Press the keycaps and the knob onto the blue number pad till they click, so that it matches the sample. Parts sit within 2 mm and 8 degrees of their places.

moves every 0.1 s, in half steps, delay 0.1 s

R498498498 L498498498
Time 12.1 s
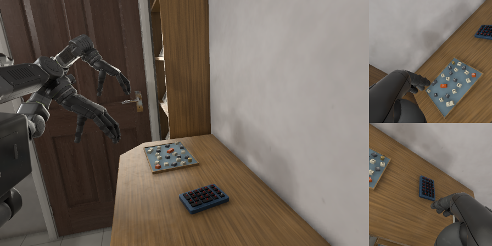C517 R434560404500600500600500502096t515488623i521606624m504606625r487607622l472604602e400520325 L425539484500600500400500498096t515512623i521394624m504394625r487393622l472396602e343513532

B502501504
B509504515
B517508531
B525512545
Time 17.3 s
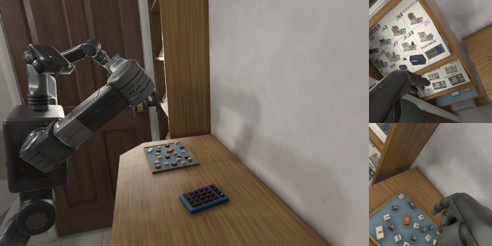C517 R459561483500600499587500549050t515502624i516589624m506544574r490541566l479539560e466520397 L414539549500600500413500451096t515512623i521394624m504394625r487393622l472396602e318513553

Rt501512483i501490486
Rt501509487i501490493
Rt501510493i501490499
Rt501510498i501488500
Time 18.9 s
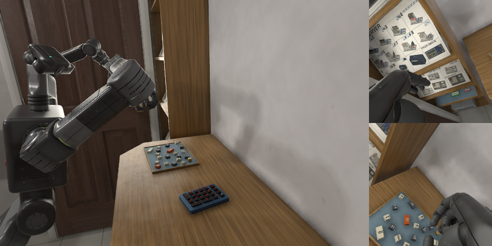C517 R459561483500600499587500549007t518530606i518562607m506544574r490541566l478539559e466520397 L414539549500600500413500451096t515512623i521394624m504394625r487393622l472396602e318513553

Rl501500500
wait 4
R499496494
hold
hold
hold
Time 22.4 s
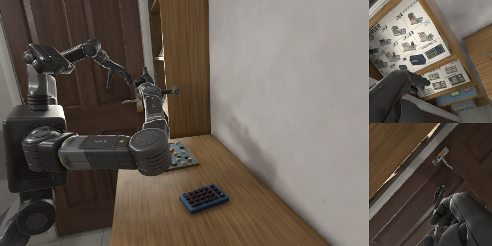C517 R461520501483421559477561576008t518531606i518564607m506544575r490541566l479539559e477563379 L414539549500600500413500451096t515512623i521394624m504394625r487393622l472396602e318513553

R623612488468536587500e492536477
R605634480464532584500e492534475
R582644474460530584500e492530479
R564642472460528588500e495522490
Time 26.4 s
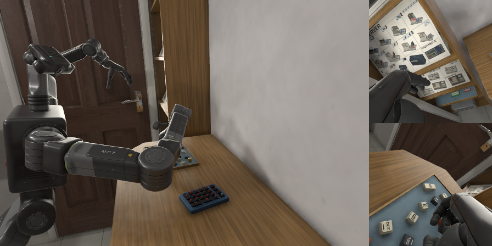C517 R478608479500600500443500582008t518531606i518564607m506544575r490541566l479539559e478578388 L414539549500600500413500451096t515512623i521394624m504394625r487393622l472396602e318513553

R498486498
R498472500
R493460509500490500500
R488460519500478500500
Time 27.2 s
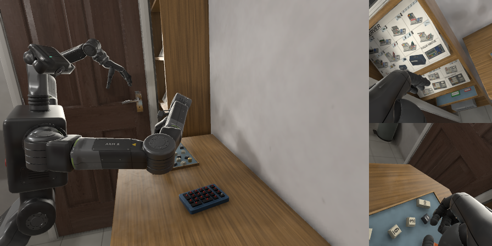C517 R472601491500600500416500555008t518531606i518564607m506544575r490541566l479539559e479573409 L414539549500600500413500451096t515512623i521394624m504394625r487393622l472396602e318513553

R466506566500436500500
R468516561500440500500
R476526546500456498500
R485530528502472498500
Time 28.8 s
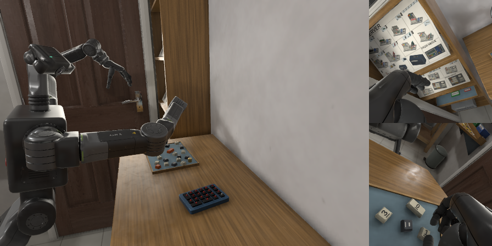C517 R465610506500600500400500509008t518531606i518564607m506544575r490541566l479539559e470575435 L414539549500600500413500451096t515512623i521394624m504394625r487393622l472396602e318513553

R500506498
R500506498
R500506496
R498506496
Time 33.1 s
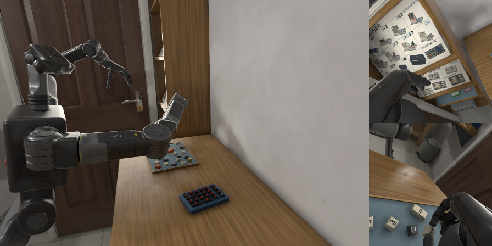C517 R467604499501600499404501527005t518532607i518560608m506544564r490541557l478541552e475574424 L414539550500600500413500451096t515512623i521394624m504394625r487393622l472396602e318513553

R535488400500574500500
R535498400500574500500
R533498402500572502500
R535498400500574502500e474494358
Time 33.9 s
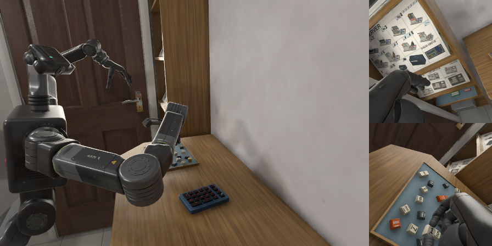C517 R484601454500600500486500599005t518532607i518560608m506545563r490542556l478542551e468572356 L414539549500600500413500451096t515512623i521394624m504394625r487393622l472396602e318513553

R533498402500574500500
R535498404500572500500
R535498402498572502500
R533498402498574502500
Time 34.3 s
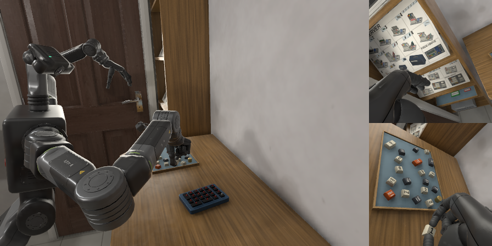C517 R491601433500600500540500592005t518532607i518560608m506545563r490542556l478542551e454568338 L414539549500600500413500451096t515512623i521394624m504394625r487393622l472396602e318513553

R533498404498574500500
R533500406500572498500
R532504413500568500500
R524516433498552500500
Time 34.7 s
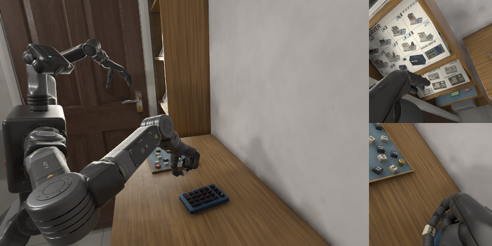C517 R498601415500600500578500563005t518532607i518560608m506545563r490542556l478542551e444565330 L414539549500600500413500451096t515512623i521394624m504394625r487393622l472396602e318513553

R516526458498532500500
R508526479498516500500
R502518496
R498508502
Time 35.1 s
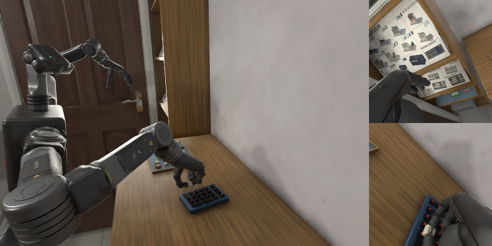C517 R502606404499600500592501539005t518532607i518560608m506545563r490542556l478542551e439564327 L414539549500600500413500451096t515512623i521394624m504394625r487393622l472396602e318513553

hold
hold
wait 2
R500498502
R500498504
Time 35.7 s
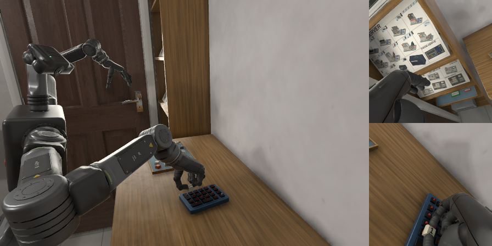C517 R501607404499600500592501539005t518532607i518560608m506545563r490542556l478542551e439564327 L414539549500600500413500451096t515512623i521394624m504394625r487393622l472396602e318513553

hold
hold
hold
R502504502500496500500
R502510504500490500500
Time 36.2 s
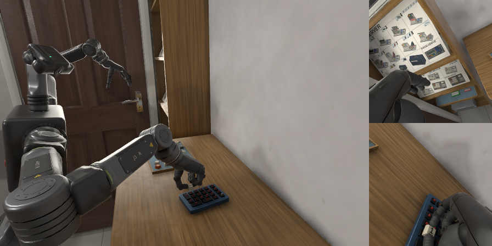C517 R502607405499600500592501540005t518532607i518560608m506545563r490542556l478542551e440564327 L414539549500600500413500451096t515512623i521394624m504394625r487393622l472396602e318513553

R500512502
R500508500
R500506500
R500506500
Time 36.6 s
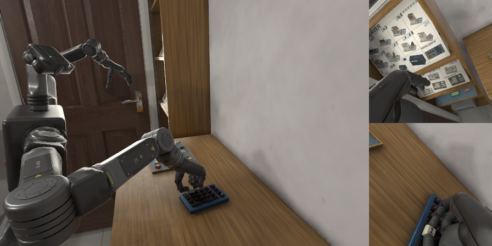C517 R502610405499600499590501543005t518532607i518560608m506545563r490542556l478542551e439564327 L414539549500600500413500451096t515512623i521394624m504394625r487393622l472396602e318513553

R500508502
R500508500
R500512500
R500516500500500500500
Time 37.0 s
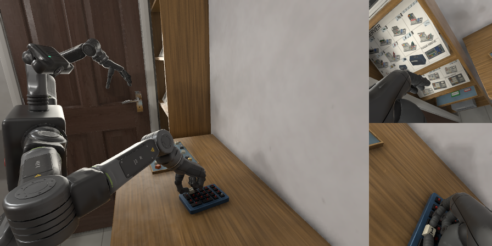C517 R502611405500600500590500543006t518532607i518560608m506545563r490542556l478542551e439564327 L413539549500600500413500451096t515512623i521394624m504394625r487393622l472396602e318513553

hold
hold
hold
R500504500
R500498500t500508496i501492497
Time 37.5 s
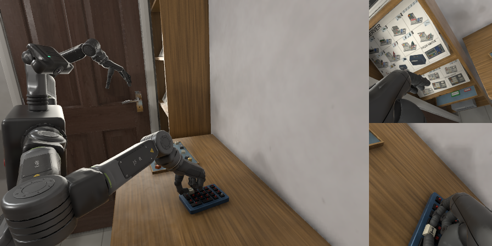C517 R502611405500600500590500543006t518532606i518561607m506545563r490542556l478542551e439564327 L413539549500600500413500451096t515512623i521394624m504394625r487393622l472396602e318513553

R500496502t500503499i500497499
Rt500499500i500500499
Rt500498500i500502500
R500498500
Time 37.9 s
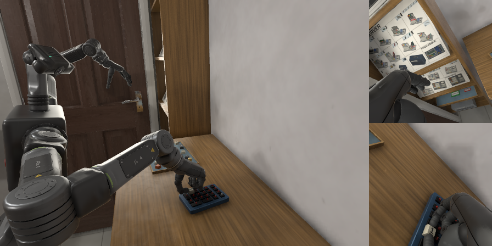C517 R502611405500600500590500543007t518531606i518562607m506545563r490542556l478542551e439564327 L414539549500600500413500451096t515512623i521394624m504394625r487393622l472396602e318513553

Ri500502500m500500501r500500501l500500501
R500496500m500499505r500500503l500498504
R500486500m500498507r500499504l500499503
R500472504m500499507r500498507l501498505
R498462520m500500506l500500503
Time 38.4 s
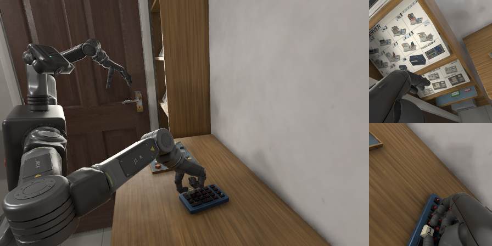C517 R502608405500600500590500543008t518530606i518563607m506543570r490541561l478540555e439564327 L414539549500600500413500451096t515512623i521394624m504394625r487393622l472396602e318513553

R494460541m500501504r499500503l500500503
R489468575m500500502r500500502l500500502
R486480604500498500500m500500502r500500502e582522564
R485490620m500500501e590518580
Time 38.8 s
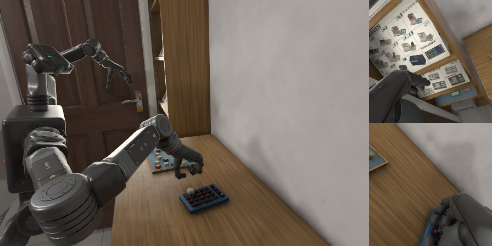C517 R500602420500600500590500543008t518530606i518563607m506543573r490540565l478540558e451568336 L414539549500600500413500451096t515512623i521394624m504394625r487393622l472396602e318513553

R483496622l501500501
R482500622500498500500
R482498622
R484498622l500499501
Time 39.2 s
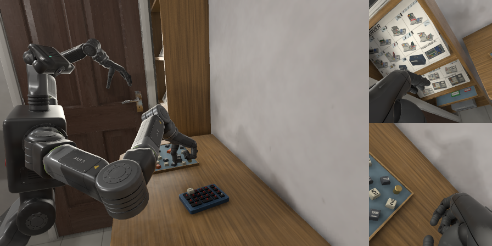C517 R497601446499600500590500544008t518530606i518563607m506543574r490540566l479540559e469571358 L414539549500600500413500451096t515512623i521394624m504394625r487393622l472396602e318513553

R484498622
R482498622500498500500e540500625
R481498620e530496620
R481498620502498498500e519496619
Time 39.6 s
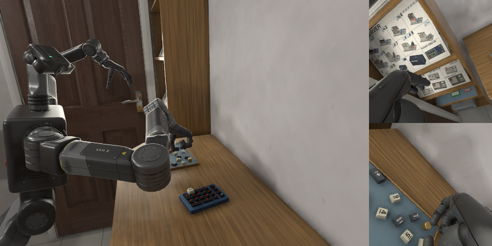C517 R493601473499600500589501545008t518530606i518563607m506543574r490540566l479539560e478572385 L414539549500600500413500451096t515512623i521394624m504394625r487393622l472396602e318513553

R483498620
R483496618
R481502618500498500500
R483514616
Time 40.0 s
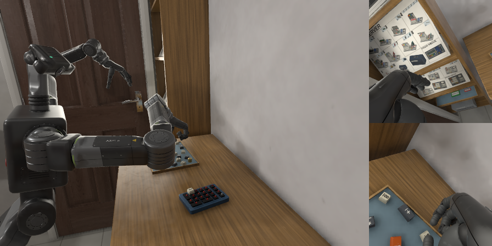C517 R490601499499600499589501546008t518530606i518563607m506543574r490540566l479539560e478571411 L414539549500600500413500451096t515512623i521394624m504394625r487393622l472396602e318513553

R484526608502498498500e475502599
R489534579
R495532551
R498526522
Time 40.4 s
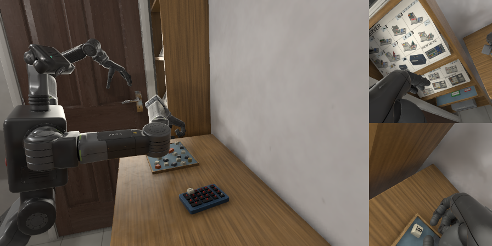C517 R487608518500600499588500547008t518530606i518563607m506543574r490540566l479539560e474573428 L414539550500600500413500451096t515512623i521394624m504394625r487393622l472396602e318513553

R500516504
R500508496
R500502496
hold
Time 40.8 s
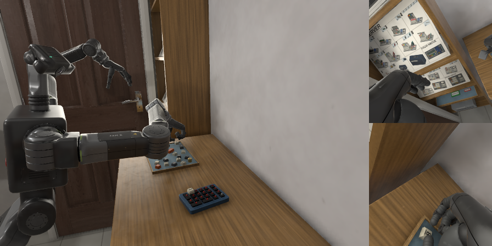C517 R487611519500600500588500547008t518530606i518563607m506543574r490540566l479539560e473574428 L414539549500600500413500451096t515512623i521394624m504394625r487393622l472396602e318513553

hold
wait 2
R499498494
hold
R499498494
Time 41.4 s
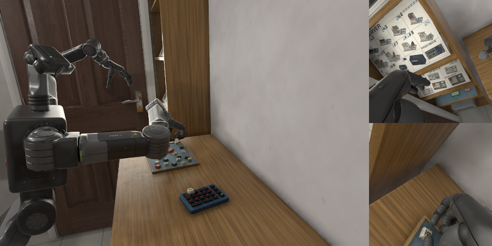C517 R487611519500600500588500547008t518530606i518563607m506543574r490540566l479539560e473574428 L414539549500600500413500451096t515512623i521394624m504394625r487393622l472396602e318513553

hold
hold
hold
R498506498
R498516498
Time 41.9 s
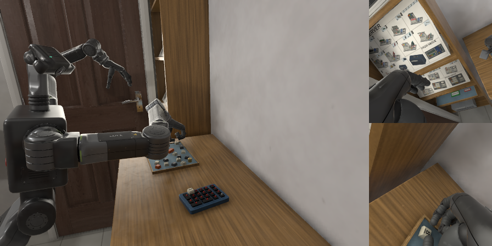C517 R487611518500600500588500547008t518530606i518563607m506543574r490540566l479539560e473575428 L414539549500600500413500451096t515512623i521394624m504394625r487393622l472396602e318513553

R498516498500498500500
R500508498
R500502498
hold
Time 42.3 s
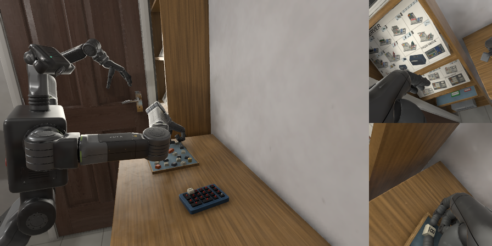C517 R487614518500600500588500547008t518530606i518563607m506543574r490540566l479539560e473576428 L414539549500600500413500451096t515512623i521394624m504394625r487393622l472396602e318513553

Rt500503500i500498501
Rt500505500i500496501
Ri500495500
Rt500502500i500497500
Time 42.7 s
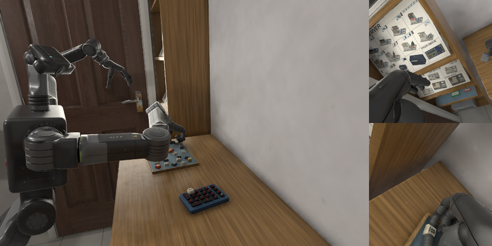C517 R487614518500600500588500547005t517533607i518561609m506543574r490540566l479539560e473576428 L414539549500600500413500451096t515512623i521394624m504394625r487393622l472396602e318513553

Rt501502498i501496497m500500499l500500499
Rt501506496i502492495m500500497r500500497l501500497
Rt501509495i502490494
Rm500500497r500500497l501501497
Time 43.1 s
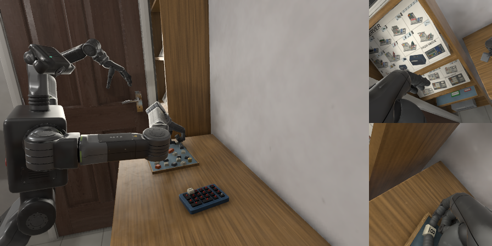C517 R487614518500600500588500547005t518532606i518561608m506543572r490540564l479539558e473576428 L414539549500600500413500451096t515512623i521394624m504394625r487393622l472396602e318513553

Rt501511495i502490495m500500497r500500497l501500497
Ri502490495m500500497r500500497l500500498
Rm500500497r500500497l500500498
R500496498
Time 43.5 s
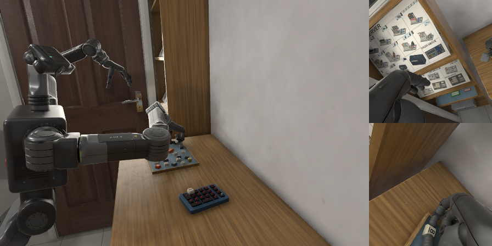C517 R487614518500600500588500547005t518532607i519560608m506543568r490540560l479539555e473576428 L414539549500600500413500451096t515512623i521394624m504394625r487393622l472396602e318513553

R500486498m500500497r500501497l500501498
R500472496
R502460484500496500500m500500497l500501498
R507454465500488500500m500501498r499501498
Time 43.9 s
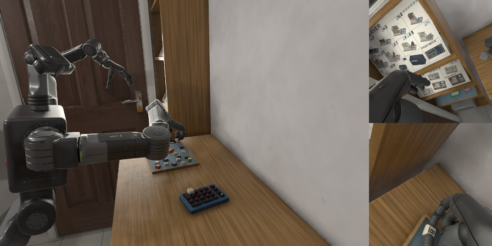C517 R487611518500600500588500548005t518532607i519560608m506543565r490541558l479540553e473575428 L414539549500600500413500451096t515512623i521394624m504394625r487393622l472396602e318513553

R512452437500478500500e523480429
R518456414500468500500e527484403
R523470403500464502500m500501499r500502499l500501499e521496387
R523490399500462502500e513508382
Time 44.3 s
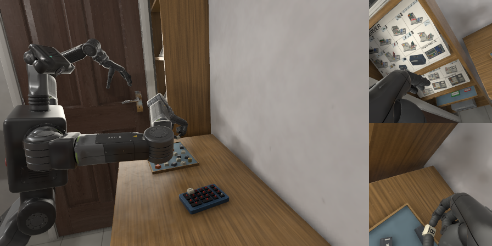C517 R490601504501600500578499563005t518532607i519560608m506544564r490542556l478541551e478571414 L414539549500600500413500451096t515512623i521394624m504394625r487393622l472396602e318513553

R521498400500462500500e503510381
R521500400500462500500
R523498399500462502500
R522498397500462502500
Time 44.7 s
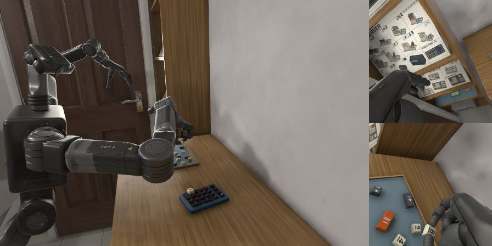C517 R495601483500600500557500582006t518532607i519560608m506545563r490543556l478542551e479573389 L414539549500600500413500451096t515512623i521394624m504394625r487393622l472396602e318513553

R523498399500462500500
R521498400500462500500
R521498400500462500500
R521498400500462500500
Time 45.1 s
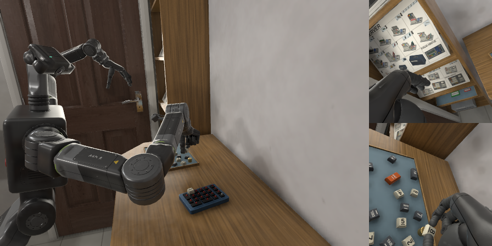C517 R500601461500600501532499595006t518532607i519560608m506545563r490543556l478542551e474575368 L414539549500600500413500451096t515512623i521394624m504394625r487393622l472396602e318513553

R521498402498462500500
R521498402498462500500e473490452
R523498399498460500500e474488456
R521498402500460500500
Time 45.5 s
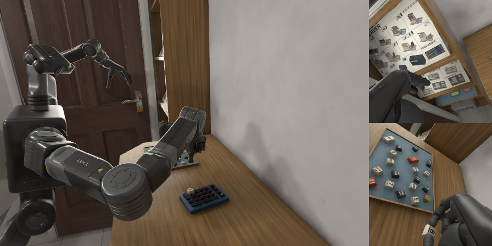C517 R505601437500600500500500600006t518532607i519560608m506545563r490543556l478542551e465573352 L414539549500600500413500451096t515512623i521394624m504394625r487393622l472396602e318513553

R521500402500462500500
R521498402498462500500
R521500406498462500500
R520504412498464500500
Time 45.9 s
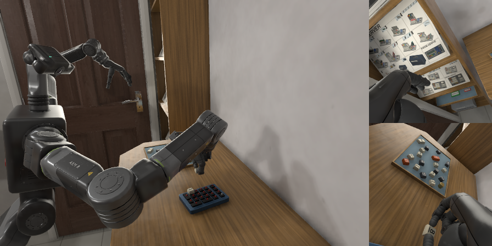C517 R509601418500600500476500597006t518532607i519560608m506545563r490543556l478542551e463573348 L414539549500600500413500451096t515512623i521394624m504394625r487393622l472396602e318513553

R513516430498474500500
R508526457498484500500
R504526480498490500500
R500518496
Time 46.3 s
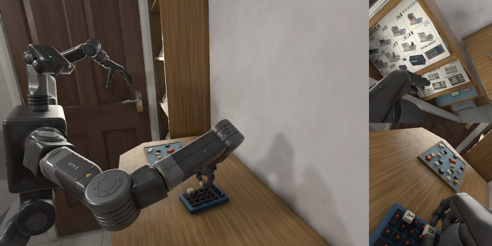C517 R513606405500600500459500591006t518532607i519560608m506545563r490543556l478542551e462574347 L414539549500600500413500451096t515512623i521394624m504394625r487393622l472396602e318513553

R498508502
hold
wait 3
R498496502
R498496504
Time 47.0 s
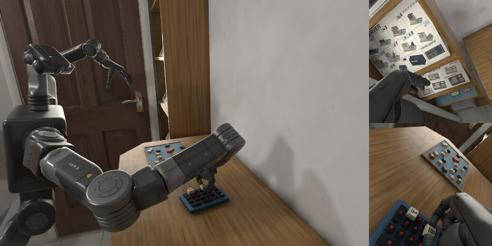C517 R513607405500600500459500591006t518532607i519560608m506545563r490543556l478542551e462574347 L414539549500600500413500451096t515512623i521394624m504394625r487393622l472396602e318513553

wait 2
R498498500
hold
R498500500t501512494i501491496
R498506498496502498500
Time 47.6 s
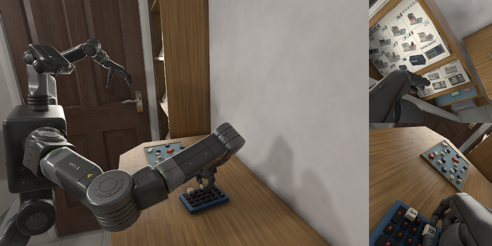C517 R512607406500600500459500591006t518532607i519560608m506545563r490543556l478542551e462574347 L414539549500600500413500451096t515512623i521394624m504394625r487393622l472396602e318513553

R498508498
R498508498
R498508500
R498506500
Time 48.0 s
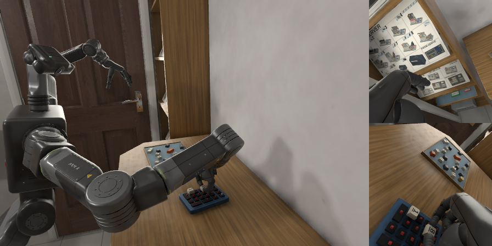C517 R513609405500600498459502591005t518533607i518561609m506545563r490543556l478542551e461575347 L414539549500600500413500451096t515512623i521394624m504394625r487393622l472396602e318513553

R498506500
R498506500
R498508502
R498512500498500500500
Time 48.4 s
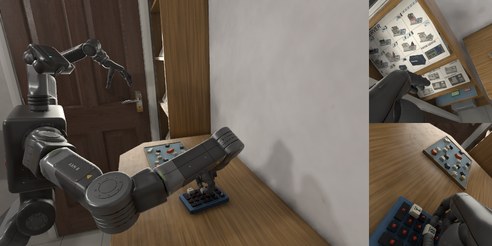C517 R512611405501600498459502591005t518533607i518561608m506545563r490543556l478542551e461575347 L414539549500600500413500451096t515512623i521394624m504394625r487393622l472396602e318513553

R498514500
hold
hold
R498504500
R498496500t500508496i501492497
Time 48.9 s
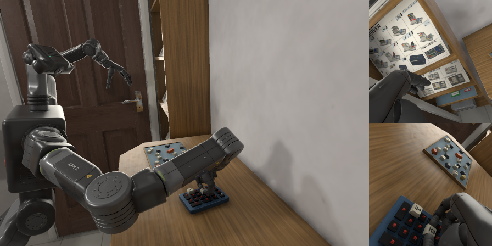C517 R513611405501600498460502591006t518532606i518561608m506545563r490543556l478542551e461575347 L414539549500600500413500451096t515512623i521394624m504394625r487393622l472396602e318513553

Rt500503499i500497499
R498496500t500499500i500501500
Rt500498500
Ri500502499
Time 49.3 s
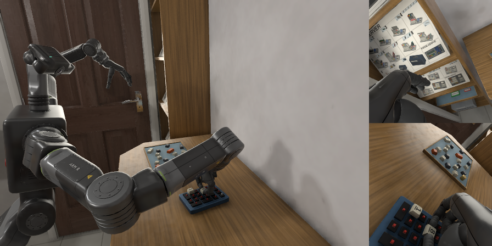C517 R512611405500600497459503591007t518531606i518561608m506545563r490543556l478542551e461575347 L414539549500600500413500451096t515512623i521394624m504394625r487393622l472396602e318513553

Ri500502500
R498494502m500499502r500499502l500499501
R498484502m500499506r500498504l500499504
R498472504m500498507r500497505l500499503
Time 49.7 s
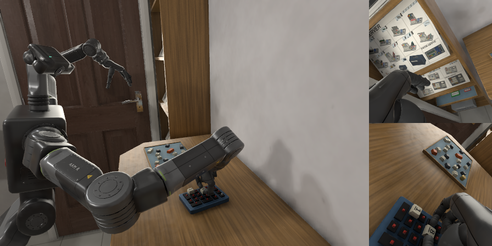C517 R512610405500600497459503591008t518530606i518563608m506544565r490542558l478541552e462575347 L414539549500600500413500451096t515512623i521394624m504394625r487393622l472396602e318513553

R496462516500504500500m500499507r500499506l501499505e504486504
R491458537500510500500m500500506
R485466570502518500500r500500504l500500503
R481478598502526500500l500500502
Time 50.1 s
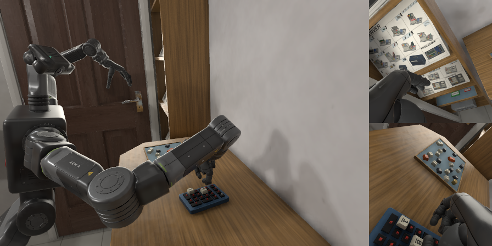C517 R512603411500600497464502593008t518530606i518563608m506543573r490541563l478540557e463573348 L414539549500600500413500451096t515512623i521394624m504394625r487393622l472396602e318513553

R479488613500528500500r500500502
R477494617502530500500
R477498617502530500500r500500501l501500501
R477498615502530500500e526500546
